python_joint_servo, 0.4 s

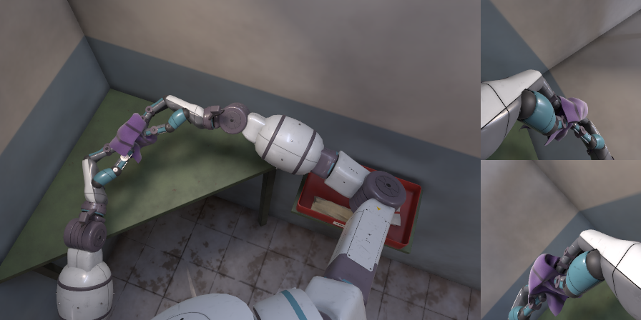R joints 75 51 -52 104 117 -27 33, 747 -60 275, -17 97 -19, 98 18 0, 2, tips 22 49 151, 30 72 154, 6 71 153. L joints 37 17 -16 122 37 -30 78, 711 14 270, 32 -94 7, -94 -33 -9, 0, tips 20 -46 154, 25 -65 155, 6 -62 155. Torso joints 452. Base. Camera 111 -87 1286, 40 -16 -90, -38 -92 0
right.servo_j([1.309, 0.898, -0.907, 1.810, 2.049, -0.471, 0.579])
right.gripper.move(0.002)
right.move_thumb(0.022, 0.049, 0.151)
right.move_index(0.030, 0.072, 0.154)
right.move_middle(0.006, 0.071, 0.153)
left.servo_j([0.650, 0.303, -0.272, 2.126, 0.648, -0.522, 1.358])
left.gripper.move(0.000)
left.move_thumb(0.020, -0.046, 0.154)
left.move_index(0.025, -0.065, 0.155)
left.move_middle(0.006, -0.062, 0.155)
torso.move(0.452)
base.move(0.000, 0.000, 0.000)

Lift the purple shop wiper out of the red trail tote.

right.servo_j([1.296, 0.890, -0.907, 1.806, 2.047, -0.465, 0.566])
right.gripper.move(0.042)
right.move_thumb(0.021, 0.026, 0.153)
right.move_index(0.030, 0.088, 0.155)
right.move_middle(0.006, 0.088, 0.154)
left.servo_j([0.795, 0.382, -0.288, 2.189, 0.626, -0.869, 1.428])
left.move_thumb(0.025, -0.076, 0.142)
left.move_index(0.029, -0.044, 0.146)
left.move_middle(0.007, -0.052, 0.149)
